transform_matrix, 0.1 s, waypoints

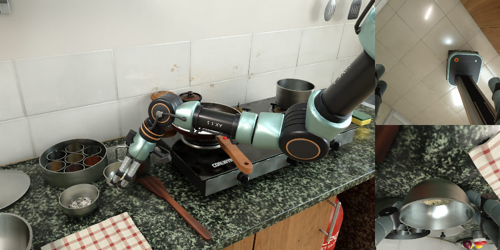R 611 -377 89, 52 9 -85, -17 99 0, 75, tips 0 -48 145, 12 43 147, -12 45 146. L 411 362 408, 0 0 -100, 0 -100 0, 126, tips 0 75 145, 12 -74 147, -12 -74 147. Camera 263 260 599, 23 -86 -45, -97 -26 1
right matrix: -0.835 -0.172 0.522 0.611 -0.146 0.985 0.092 -0.377 -0.530 0.001 -0.848 0.089; gripper: 0.075; thumb: 0.000 -0.048 0.145; index: 0.012 0.043 0.147; middle: -0.012 0.045 0.146
left matrix: 1.000 0.000 -0.002 0.411 0.000 -1.000 0.000 0.362 -0.002 0.000 -1.000 0.408; gripper: 0.126; thumb: 0.000 0.075 0.145; index: 0.012 -0.074 0.147; middle: -0.012 -0.074 0.147

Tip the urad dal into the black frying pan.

right matrix: -0.837 -0.169 0.520 0.611 -0.140 0.986 0.095 -0.378 -0.529 0.007 -0.849 0.103; gripper: 0.061; thumb: 0.000 -0.035 0.145; index: 0.012 0.032 0.146; middle: -0.012 0.034 0.146
left matrix: 1.000 0.000 -0.001 0.412 0.000 -1.000 0.000 0.362 -0.001 0.000 -1.000 0.408
